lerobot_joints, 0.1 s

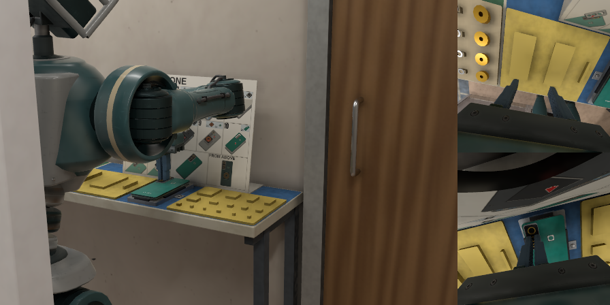R joints 87 1 -98 70 -90 81 -111, 487 53 37, 1 0 -100, 0 -100 0, 5. L joints 94 63 -97 118 -90 86 -124, 398 262 85, 0 0 -100, 1 -100 0, 60. Torso joints 391. Base. Camera -867 -923 527, 84 48 -25, 49 -87 -1
{"right_j1.pos": 87.4, "right_j2.pos": 1.3, "right_j3.pos": -98.0, "right_j4.pos": 70.1, "right_j5.pos": -90.0, "right_j6.pos": 81.4, "right_j7.pos": -111.2, "right_grip.pos": 5, "left_j1.pos": 94.0, "left_j2.pos": 62.7, "left_j3.pos": -97.3, "left_j4.pos": 117.9, "left_j5.pos": -90.2, "left_j6.pos": 86.0, "left_j7.pos": -124.4, "left_grip.pos": 55, "t1.pos": 390.8, "forward.pos": 0.0, "left.pos": 0.0, "turn_left.pos": 0.0}

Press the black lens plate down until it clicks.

{"right_j1.pos": 88.2, "right_j2.pos": 3.3, "right_j3.pos": -97.8, "right_j4.pos": 73.4, "right_j5.pos": -89.8, "right_j6.pos": 81.8, "right_j7.pos": -110.0, "right_grip.pos": 40, "left_j1.pos": 94.0, "left_j2.pos": 62.7, "left_j3.pos": -97.3, "left_j4.pos": 117.9, "left_j5.pos": -90.2, "left_j6.pos": 86.0, "left_j7.pos": -124.4, "left_grip.pos": 55, "t1.pos": 390.7, "forward.pos": 0.1, "left.pos": -0.1, "turn_left.pos": 0.0}
